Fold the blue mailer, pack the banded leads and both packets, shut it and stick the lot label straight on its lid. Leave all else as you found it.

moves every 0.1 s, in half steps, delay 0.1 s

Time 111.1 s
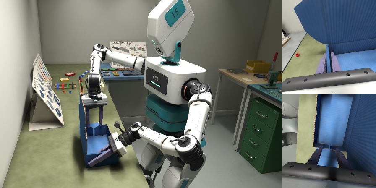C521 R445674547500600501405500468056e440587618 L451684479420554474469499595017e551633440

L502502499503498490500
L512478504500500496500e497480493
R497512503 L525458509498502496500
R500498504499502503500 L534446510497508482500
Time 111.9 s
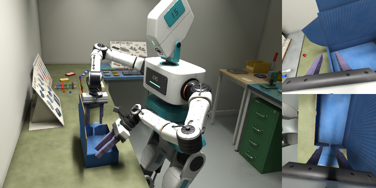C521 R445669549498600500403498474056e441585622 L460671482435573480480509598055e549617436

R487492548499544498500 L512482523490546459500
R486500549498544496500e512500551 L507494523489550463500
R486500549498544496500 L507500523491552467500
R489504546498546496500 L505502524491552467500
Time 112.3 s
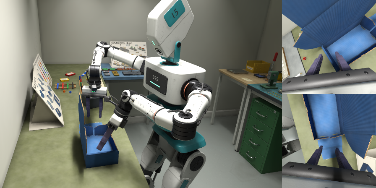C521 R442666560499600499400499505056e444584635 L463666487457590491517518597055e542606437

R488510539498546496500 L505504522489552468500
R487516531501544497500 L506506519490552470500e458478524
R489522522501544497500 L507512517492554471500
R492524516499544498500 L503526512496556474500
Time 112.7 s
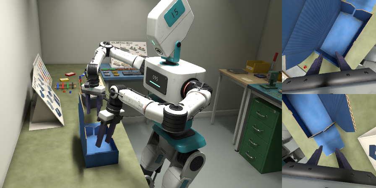C521 R440668569501600498408502539056e446587644 L465666492479598497558516580055e534601442

R491524515499544498500 L502544510500558478500
R491524515501544497500e503502507 L502556506501558480500
R491524515499546498500 L503562503501552482500
R491522515499546498500 L503562503502534488500
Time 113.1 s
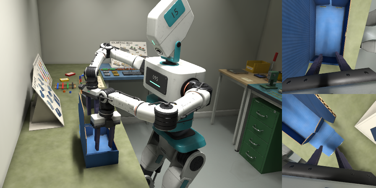C521 R438673572502600497427503568056e447589647 L465675494496600501588503547055e527604447

R492524516499544498500 L502558504501516497500
R491522515500542500500 L501546502
R492522512500538500500 L500536500
R495516509499528498500 L500530500
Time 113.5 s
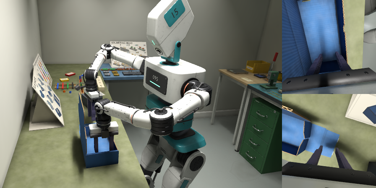C521 R436678576502600496455504589056e448591650 L466687494502600502595498532055e525611449

R494510507499518498500 L500528500500500500500
R497506503500510500500 L501524502
hold
hold
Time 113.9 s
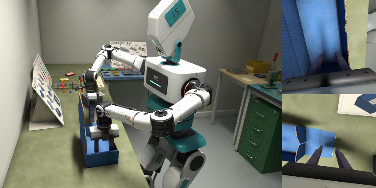C521 R435680577502600495469505595056e449592651 L466690494500600501595499532054e525612449

hold
R494506500502498499505
R491512499
R493518499500500500500
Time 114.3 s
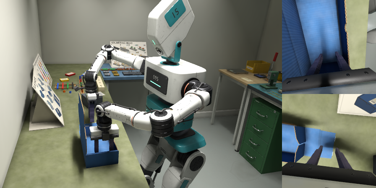C521 R435681578502600496469504595056e449593651 L466690494500600500595500532054e525612449

R497520499
R499524498
R498526496
R498526496e495504493
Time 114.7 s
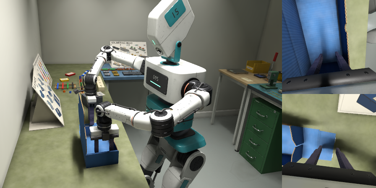C521 R435686577501600496469505595061e448594650 L466690494500600500595500532054e525612449

R498524494e495498487
R500520494e496500491 Le499506503
R499512492
R501508487
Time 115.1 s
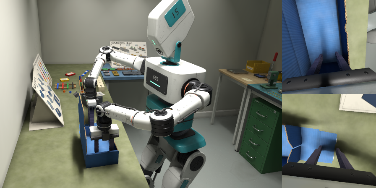C521 R435690577501600496469504595061e447595648 L466690494500600500595500532054e524612449

R503508481 L501524502
R503508481499500498500
R504506483
R505500485
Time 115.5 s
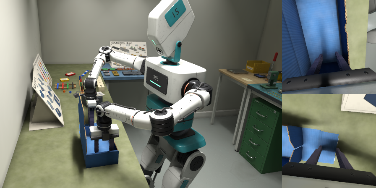C521 R435690575501600496469504595060e446595646 L466690494500600500595500532054e524612449

R503492486 L501524502
R503484486
R505476485
R505470481
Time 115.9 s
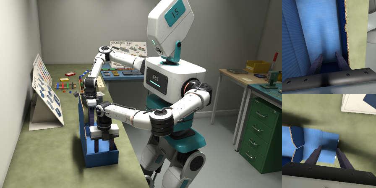C521 R435688575501600497469503595063e446594645 L466690494500600500595500532054e524612449

R506466478
R508464471
R510464466
R511466459495500498506
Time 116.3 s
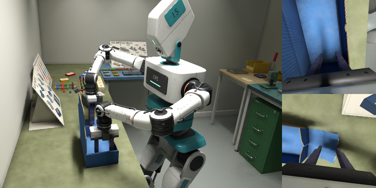C521 R436680572501600498469502595063e446591645 L466690494500600500595500532054e524612449

R512474461
R503490486e503492501
R492508516
R485530537497500499510
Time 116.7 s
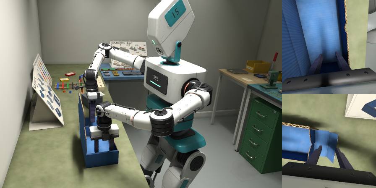C521 R437675568501600496469504595060e445588642 L466690494500600501595500532054e524612449

R484548541
R489558531
R492554512
R500526489
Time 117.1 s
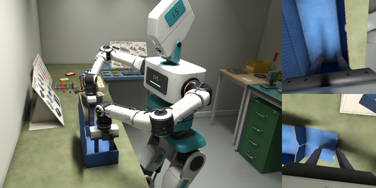C521 R435685576502600495469505595070e447593648 L466690494500600500595500532054e524612449

R508494471500500500490
R510470461e490478471
R510458457
R514464449490500496500
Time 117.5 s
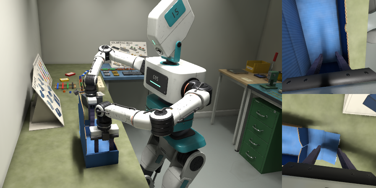C521 R436683571501600497469504595063e445592644 L466690494500600500595500532055e524612449

R513480453482500492500
R508496471485500495500
R501500487
hold
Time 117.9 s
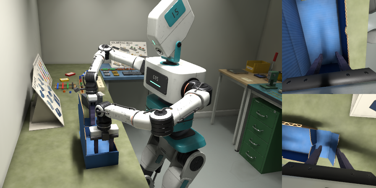C521 R439678564504599489469511595061e445591643 L466690494500600500595500532055e524612449

R498502496497500499500
hold
R499502498499500498460
R496504506497500497460
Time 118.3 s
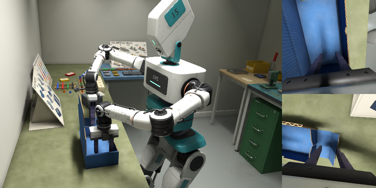C521 R439678564504599488469512594061e445591643 L466690494500600500595500532055e524612449

R493506514495500498460
R492506516493500499500
R493504516493500499460
R495504509497500497470
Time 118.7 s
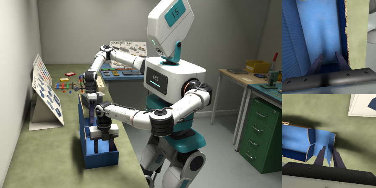C521 R438679567505599484469517594019e447593648 L466690494500600500595500532055e524612449

hold
hold
R497504508505502502500
R497498503515502505500
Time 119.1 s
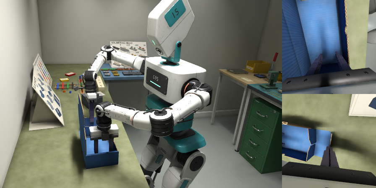C521 R438679567506598481469520593002e448594650 L466690494500600501595500532055e524612449

R498488496527500508500
R500478489535500512500
R502470484538500513500e476450400
R505462476538500513500e483448386
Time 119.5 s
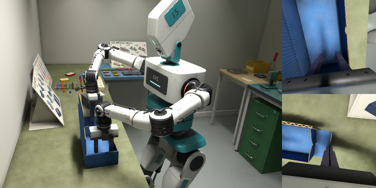C521 R439675565500600499469501595002e444589640 L465690495500600501595500532055e524612449

R509458468537500511500e493454382
R511460459532500510500
R513462452528500510500
R515470446520500507500
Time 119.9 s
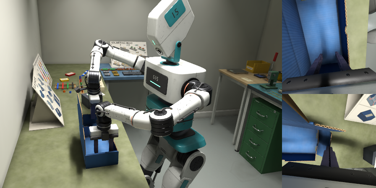C521 R441666557492596525470474592002e442580615 L465690495500600501595500532055e524612449

R515480446513500505500
R513490452505500502500
R510498457
R505504474
